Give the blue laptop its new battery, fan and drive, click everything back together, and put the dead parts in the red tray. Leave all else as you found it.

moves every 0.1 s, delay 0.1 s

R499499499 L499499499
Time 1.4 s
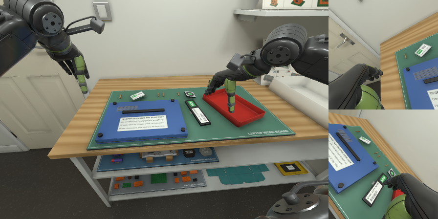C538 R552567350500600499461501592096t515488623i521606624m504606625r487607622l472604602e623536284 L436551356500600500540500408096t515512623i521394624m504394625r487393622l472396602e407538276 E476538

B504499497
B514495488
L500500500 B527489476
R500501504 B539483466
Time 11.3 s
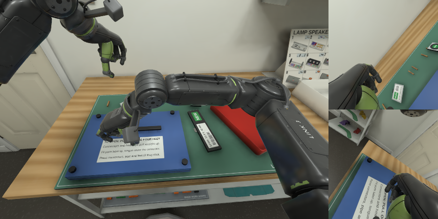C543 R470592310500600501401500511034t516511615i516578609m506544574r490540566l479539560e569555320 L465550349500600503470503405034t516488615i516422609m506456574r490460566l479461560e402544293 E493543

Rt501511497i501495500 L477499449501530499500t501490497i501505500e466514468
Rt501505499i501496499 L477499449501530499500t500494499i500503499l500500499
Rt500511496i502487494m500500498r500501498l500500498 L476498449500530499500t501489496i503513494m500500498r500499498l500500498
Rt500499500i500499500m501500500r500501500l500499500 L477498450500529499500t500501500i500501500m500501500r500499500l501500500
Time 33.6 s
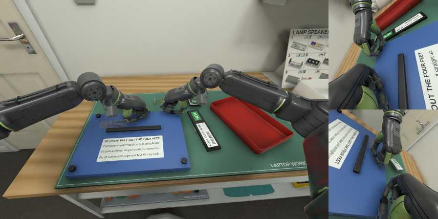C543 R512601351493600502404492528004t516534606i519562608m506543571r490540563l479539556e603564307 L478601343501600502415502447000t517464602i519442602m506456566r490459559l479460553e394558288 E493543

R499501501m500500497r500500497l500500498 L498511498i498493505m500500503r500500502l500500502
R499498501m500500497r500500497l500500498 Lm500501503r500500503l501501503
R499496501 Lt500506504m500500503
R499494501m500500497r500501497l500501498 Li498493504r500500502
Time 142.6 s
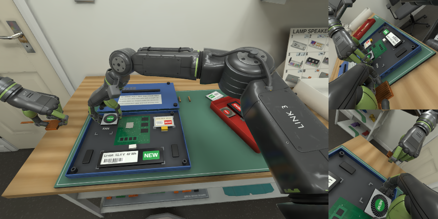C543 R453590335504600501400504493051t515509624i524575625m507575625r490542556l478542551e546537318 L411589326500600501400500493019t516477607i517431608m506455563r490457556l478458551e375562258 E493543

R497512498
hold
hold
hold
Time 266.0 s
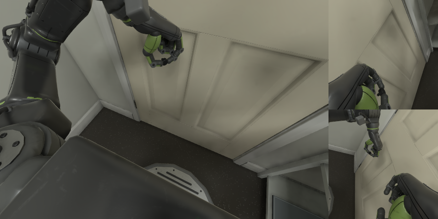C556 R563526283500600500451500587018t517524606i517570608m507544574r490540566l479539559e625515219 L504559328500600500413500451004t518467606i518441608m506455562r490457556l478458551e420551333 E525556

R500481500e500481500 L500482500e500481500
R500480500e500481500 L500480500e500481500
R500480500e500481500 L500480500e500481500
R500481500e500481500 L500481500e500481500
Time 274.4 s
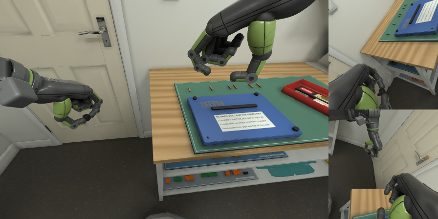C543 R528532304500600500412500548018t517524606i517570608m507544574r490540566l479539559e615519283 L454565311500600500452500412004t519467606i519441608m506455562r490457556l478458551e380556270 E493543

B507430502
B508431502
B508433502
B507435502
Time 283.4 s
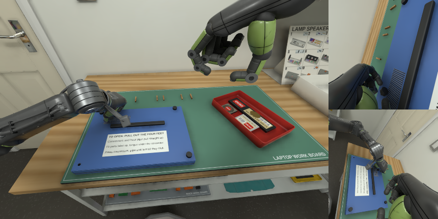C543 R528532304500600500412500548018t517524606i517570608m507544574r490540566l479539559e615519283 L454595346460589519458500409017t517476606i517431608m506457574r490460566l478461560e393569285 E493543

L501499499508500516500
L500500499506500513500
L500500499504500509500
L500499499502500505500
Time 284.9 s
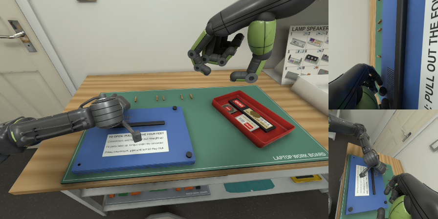C543 R528532304500600500412500548018t517524606i517570608m507544574r490540566l479539559e615519283 L453596346439574528458500409017t517476606i517431608m506457574r490460566l478461560e399568291 E493543

Li500505500
Lt500498500i501505500
Li501505500
Lt500498500i501505500
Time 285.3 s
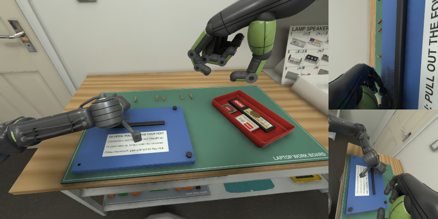C543 R528532304500600500412500548018t517524606i517570608m507544574r490540566l479539559e615519283 L453596346439574528458500409009t518471606i518436608m506457574r490460566l478461560e399568291 E493543

Lt500497500i500505500
Lt500498500i500501500
Lt500499499i500502498m500500499l500500499
Lt501497498i501504497m500500497r500500497l501500498
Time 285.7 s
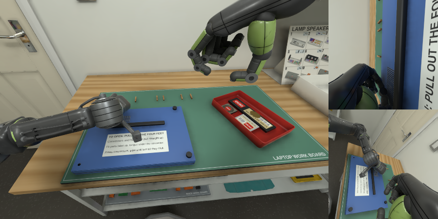C543 R528532304500600500412500548018t517524606i517570608m507544574r490540566l479539559e615519283 L453596346439574528458500409006t517469607i518440609m506457574r490460566l478461560e399568291 E493543

Lt501495497i501506496l501499497
Lm500500497r500500497
Lt500495498i501507498m500500497r500500497l501500497
Lm500500497r500500497l500500498
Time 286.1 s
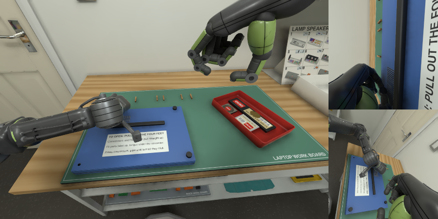C543 R528532304500600500412500548018t517524606i517570608m507544574r490540566l479539559e615519283 L453596346439574528458500409004t518468606i518440607m506457571r490460563l479460557e399568291 E493543

Lm500500497r500500497l500500498
Lm500500497r500500497l500500498
hold
Li501507496m500500497r500499498l500499498
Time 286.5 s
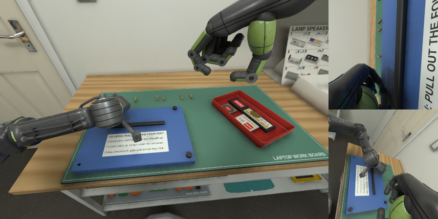C543 R528532304500600500412500548018t517524606i517570608m507544574r490540566l479539559e615519283 L453596346439574528458500409004t518468606i518440608m506456567r490460559l479461554e399568291 E493543

hold
hold
Lm500499498r500499499l500499499
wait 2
Lt499496498m500499500r499499499l500499499
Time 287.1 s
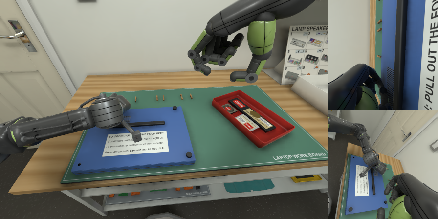C543 R528532304500600500412500548018t517524606i517570608m507544574r490540566l479539559e615519283 L453596346439574528458500409005t518468606i518441608m506456563r490459557l478459552e399568291 E493543

L500497500
L500493500
L500490499
L500490499
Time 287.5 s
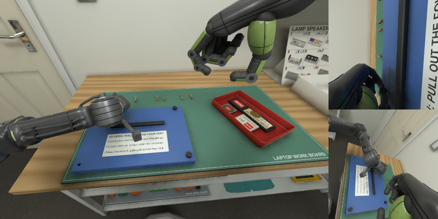C543 R528532304500600500412500548018t517524606i517570608m507544574r490540566l479539559e615519283 L453594346439574528458500409005t517468606i518441608m506455563r490458556l478458551e400567291 E493543

L500492499
hold
hold
hold
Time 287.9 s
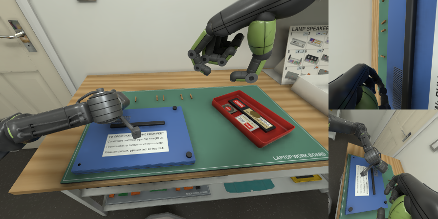C543 R528532304500600500412500548018t517524606i517570608m507544574r490540566l479539559e615519283 L453592346439574528458500409005t517468606i518441608m506455563r490458556l478458551e400566292 E493543

L499492498500501498500
L498486495498500496500e494492497
L495486485495499490500e486494490
L491490475492499483500e478499480
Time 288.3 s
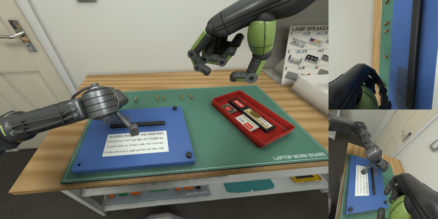C543 R528532304500600500412500548018t517524606i517570608m507544574r490540566l479539559e615519283 L453588344443578527458500409005t517468606i518441608m506455563r490458556l478458551e399564291 E493543

L489496470491499479500e472504472
L488499469490498478500
L488500469489498478500
L488499469490499477500
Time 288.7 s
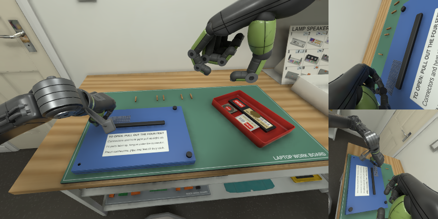C543 R528532304500600500412500548018t517524606i517570608m507544574r490540566l479539559e615519283 L450587331470594514459500409005t517468606i518441608m506455563r490458556l478458551e388565280 E493543

L489501470490499477500
L490502471490498478500
L492502473491497479500
L493503475491497479500
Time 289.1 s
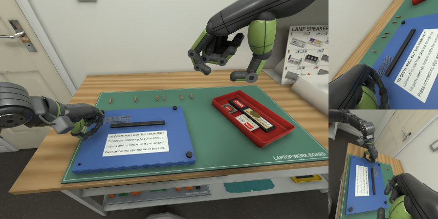C543 R528532304500600500412500548018t517524606i517570608m507544574r490540566l479539559e615519283 L446588318503600499461500408005t517468606i518441608m506455563r490458556l478458551e376566260 E493543

L493503476491497479500
L493503477492497479500
L494504477493497480500
L495505478493497480500
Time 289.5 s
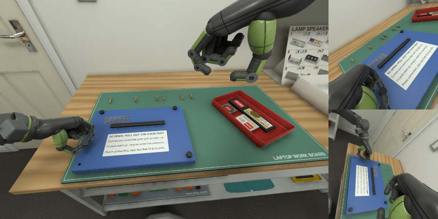C543 R528532304500600500412500548018t517524606i517570608m507544574r490540566l479539559e615519283 L444590307534593488465500406005t517468606i518441608m506455563r490458556l478458551e370562238 E493543

L495505479493497480500
L495505481494497481500
L496508486495498486500
L498509492497498492500
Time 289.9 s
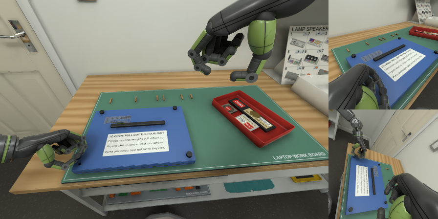C543 R528532304500600500412500548018t517524606i517570608m507544574r490540566l479539559e615519283 L443592298559579482470500405005t517468606i518441608m506455563r490458556l478458551e370549220 E493543

L500506497499499496500
hold
hold
hold
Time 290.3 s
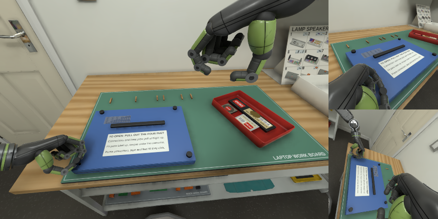C543 R528532304500600500412500548018t517524606i517570608m507544574r490540566l479539559e615519283 L443594296563575481471500404005t517468606i518441608m506455563r490458556l478458551e370547217 E493543

hold
hold
L501500501
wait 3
L501500500499500499500
L501500500499500498500
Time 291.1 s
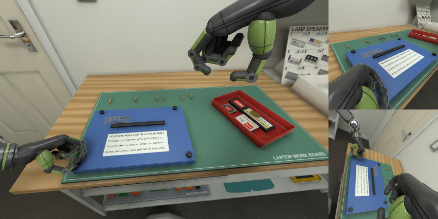C543 R528532304500600500412500548018t517524606i517570608m507544574r490540566l479539559e615519283 L443594296563575481470500404005t517468606i518441608m506455563r490458556l478458551e370547217 E493543

L501501500499500497500
L500501500499500497500
L500501501499500497500
L501501501500500497500
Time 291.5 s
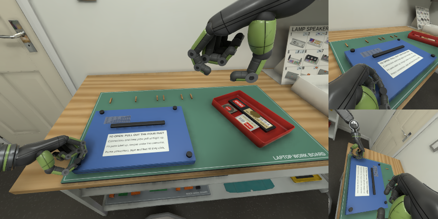C543 R528532304500600500412500548018t517524606i517570608m507544574r490540566l479539559e615519283 L443595296566572480470500405005t517468606i518441608m506455563r490458556l478458551e370548217 E493543

L501502500500500498500
L500502500
L500502500
L500502500
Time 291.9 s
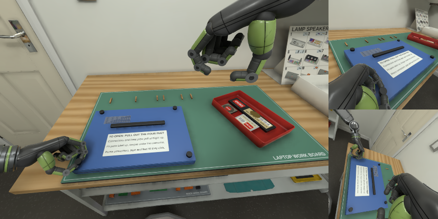C543 R528532304500600500412500548018t517524606i517570608m507544574r490540566l479539559e615519283 L443596296568570479470501404005t517468606i518441608m506455563r490458556l478458551e370548217 E493543

L500502500
L500502500
hold
hold
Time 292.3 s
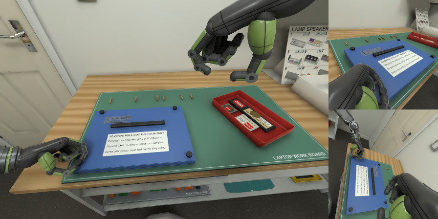C543 R528532304500600500412500548018t517524606i517570608m507544574r490540566l479539559e615519283 L443597296568570479470501404005t518468606i518441608m506455563r490458556l478458551e370548218 E493543

L501500501
hold
Lt499497498i501505497r500499500
Lt500499499i501502499
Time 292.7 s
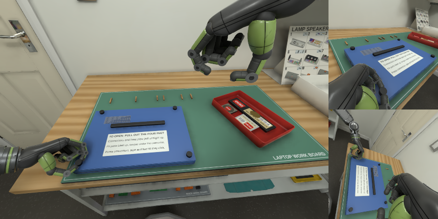C543 R528532304500600500412500548018t517524606i517570608m507544574r490540566l479539559e615519283 L443597296568570479470501404005t518468606i518441608m506455563r490458556l478458551e370548218 E493543

Lt500501500i500499500r500501500
Lt500504501i500497500r500501500
Lt499505500i499495499
Lt499508500i499491500m500501505r500501504l501502503
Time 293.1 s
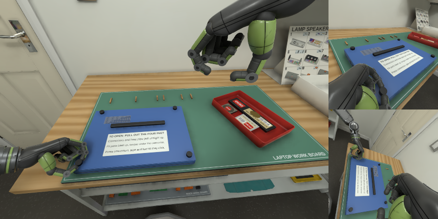C543 R528532304500600500412500548018t517524606i517570608m507544574r490540566l479539559e615519283 L443597296568570479470501404007t518469606i518439608m506455563r490458556l478458551e370548218 E493543

Lt499508500i499494500m500502507l501503505
Lt499506500m500502508r500501507l500501503
Lm500500506l500501505
Lt500498500m500500505r500500505l501501505
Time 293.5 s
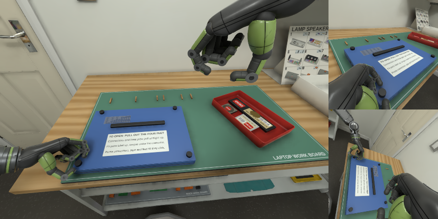C543 R528532304500600500412500548018t517524606i517570608m507544574r490540566l479539559e615519283 L443597296568570479470501404019t517478606i517432607m506457570r490460561l478460555e370548218 E493543

Li500502499m500500502l501501504
Lt500495499i500505499m500500498r500499499l501500499
L501499501t500494498i501506498m500500497r500500497
L501494501t500498500i500498501m500500501r500500501l500500501
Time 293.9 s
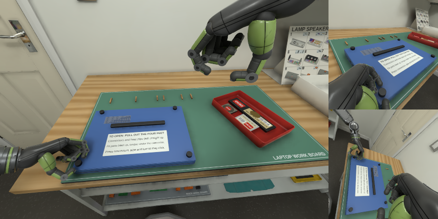C543 R528531304500600500412500548018t517524606i517570608m507544574r490540566l479539559e615519283 L443597296568570480470501404017t517477607i517434607m506457573r490460565l479461559e370548218 E493543

L501488501l500500502
L500485500
L500487500
L501492500
